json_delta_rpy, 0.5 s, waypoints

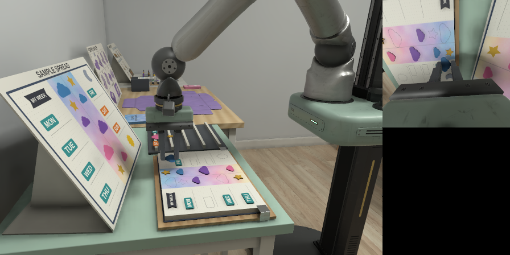R 579 216 61, 1 0 -100, 100 4 1, 23. Base. Camera 602 855 356, -11 -94 -33, -99 12 1

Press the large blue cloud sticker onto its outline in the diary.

{"arm": {"position": {"x": 3.0, "y": 69.9, "z": -20.2}, "rotation": {"roll": 0.2, "pitch": -0.1, "yaw": 0.1}, "grip": 0.17}}
